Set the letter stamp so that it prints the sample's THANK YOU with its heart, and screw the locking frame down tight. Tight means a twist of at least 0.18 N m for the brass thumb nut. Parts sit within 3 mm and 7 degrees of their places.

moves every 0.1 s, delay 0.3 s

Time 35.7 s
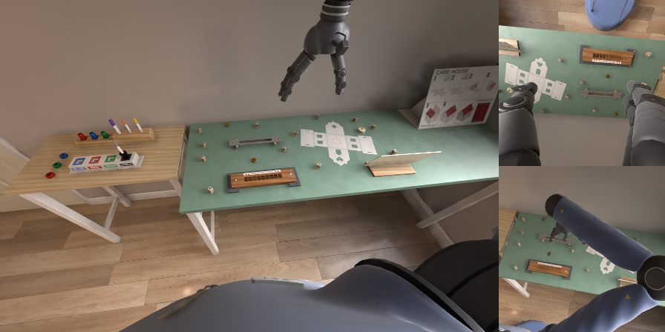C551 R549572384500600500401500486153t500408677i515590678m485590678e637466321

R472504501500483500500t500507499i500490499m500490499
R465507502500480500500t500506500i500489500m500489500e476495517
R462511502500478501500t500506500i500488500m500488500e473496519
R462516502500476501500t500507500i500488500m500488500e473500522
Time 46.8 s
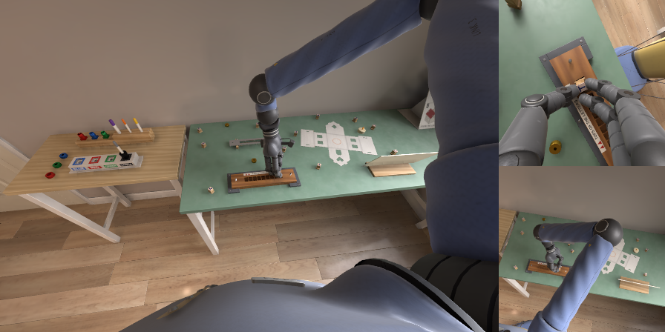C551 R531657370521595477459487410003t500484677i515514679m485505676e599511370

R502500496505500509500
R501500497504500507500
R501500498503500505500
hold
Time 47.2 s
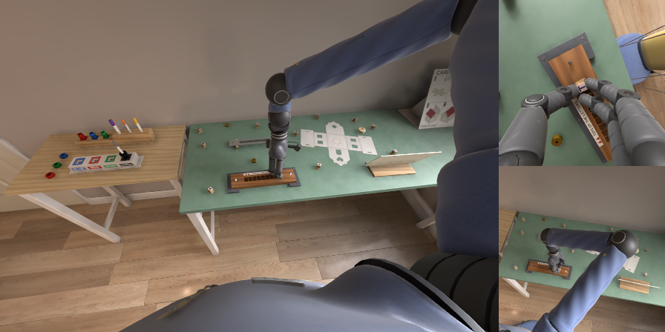C551 R532658370507599485461489409003t500484677i515514679m485505676e616517365

hold
Rt500506498i500490496
Rt500503499i500496498
Rt500499500i500501500
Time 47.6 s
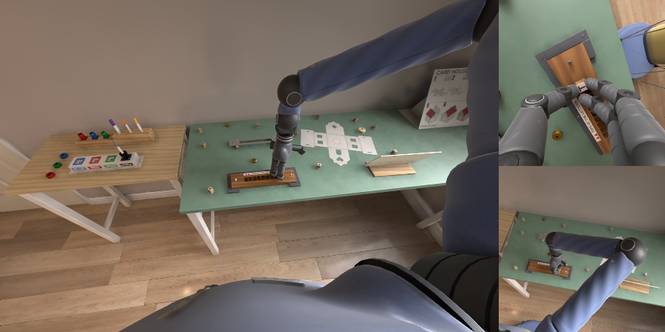C551 R532658369500599490461490408003t500484677i515514679m485505676e624519361

Rt500498500i500501500m500502500
Rt500496500i500502500m500504500
Rt500495500i500503499m500505500
Rt500490500i500508499m500513501
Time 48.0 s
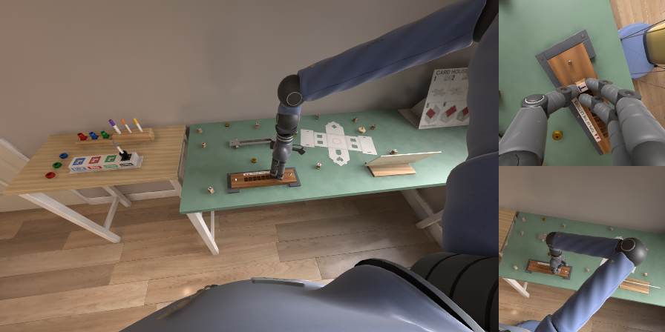C551 R532658369500599489461490408004t500484677i515516679m485505676e624519361

Rt500490500i500506499m500513501
Rt500491501i500504500m500510502
Rt500493501m500506501
hold
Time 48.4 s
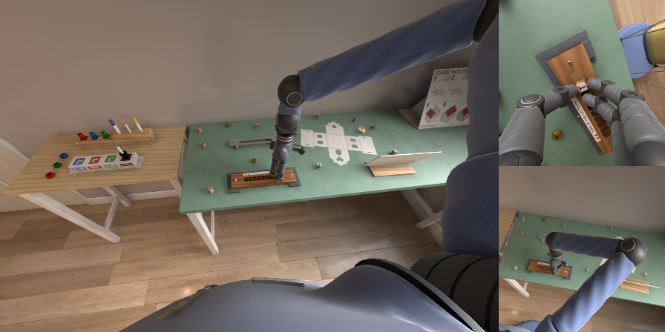C551 R532658369500599489461490408017t500478676i515521678m485514676e624519361

R500498499
R499496500t500497501
R498490505t500499501i500499500
R495484513t500505500
R491483530501501500500
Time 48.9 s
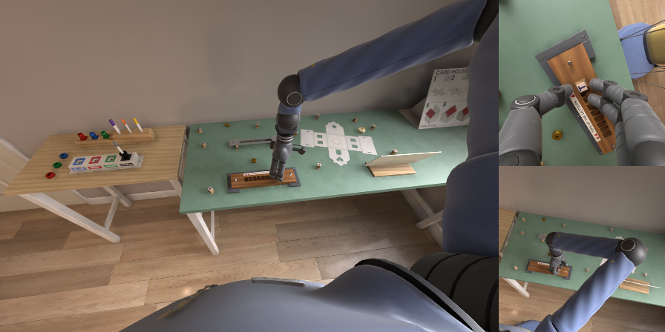C551 R532658369500599489461490408029t500471676i515523678m485522678e624519361

R487485547t500505500
R484490559501501500500t500502500e474496512
R483496564502502499500e469499515
R482499566e467502516
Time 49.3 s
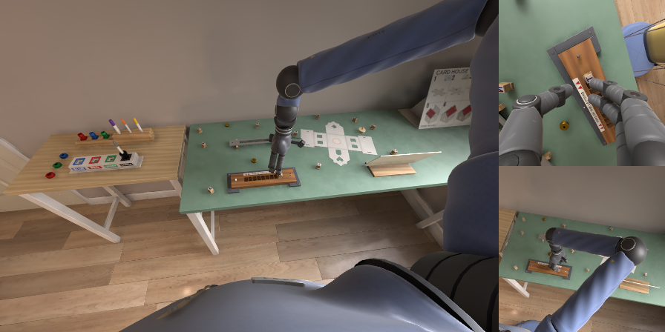C551 R530653376500599490461491408026t500474677i515522678m485522678e623516361

R482499566502501500500e466506516
R483499566503502500500e463507516
R483499566e459508516
R482501566503501500500e456512516
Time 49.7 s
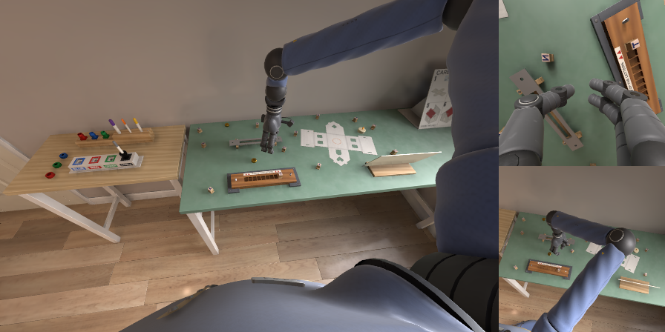C551 R523650404500600490459491409024t500476677i515522678m485522678e609515367

R482504566503501500500e451516516
R484506561503502499500e452522515
R486507554e458531513
R490506537503501500500e471527509
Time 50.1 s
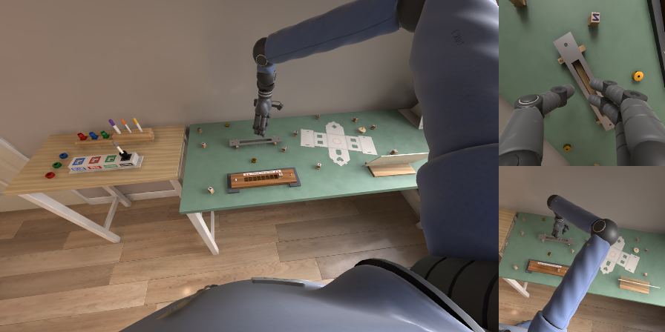C551 R516651434499600492457493410024t500476677i515522678m485522678e591518374

R495504519e482516505
R497500507e491507502
R499499502e496506501
hold
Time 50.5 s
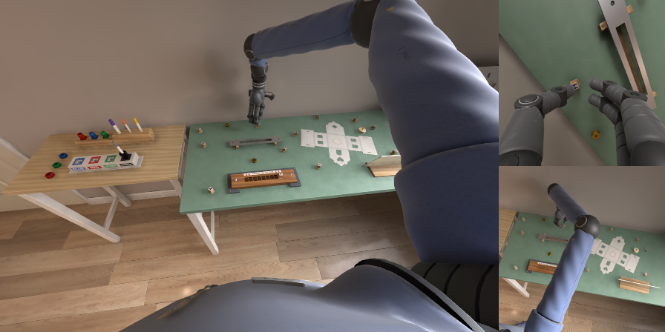C551 R510654457499600494455494411024t500476677i515522678m485522678e574527379

hold
hold
hold
hold
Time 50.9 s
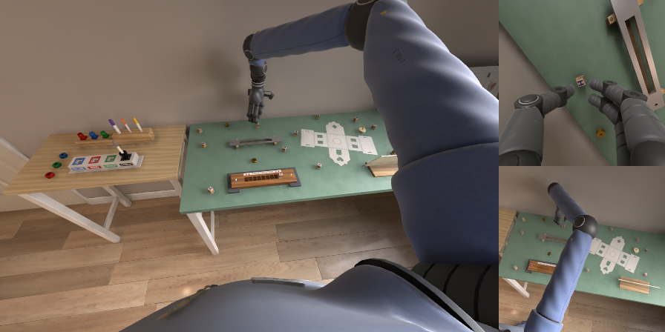C551 R510654459499600495455496411024t500476677i515522678m485522678e572528380

R499502499500499499500
R499506500
R499510500500499500500
R499511499
R499511499501499500500
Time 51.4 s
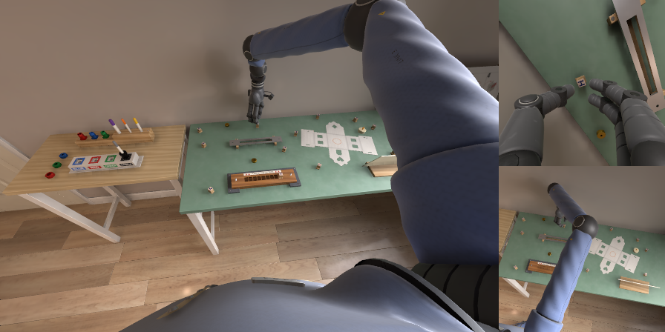C551 R510655460500600495456496410024t500476677i515522678m485522678e571529380

R499509499
R499505499
R499502499
hold
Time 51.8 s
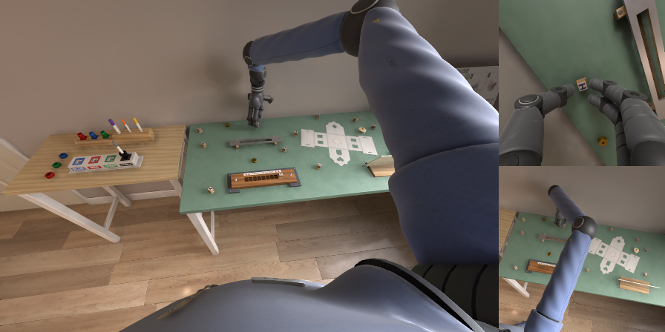C551 R510661460500600496457496410024t500476677i515522678m485522678e571532380

Rt500505500i500496500m500497500
Rt500506500i500495500m500496500
Rt500506500i500495500
Rt500506500i500495500m500496500
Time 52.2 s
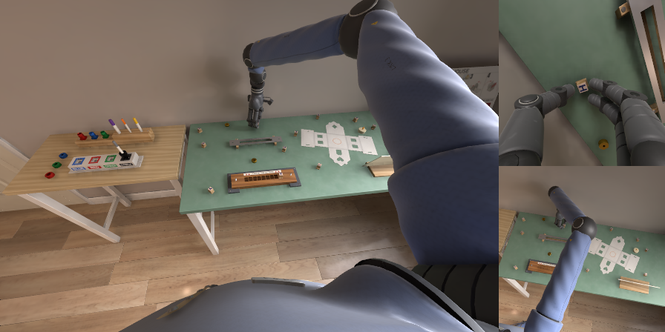C551 R510662460500600496457496410024t500476677i515522678m485522678e570533380

Rt500506500i500495500m500496500
Rt500506500i500495500m500496501
Rt500500499i500500499m500496500
Rt500499499m500495500
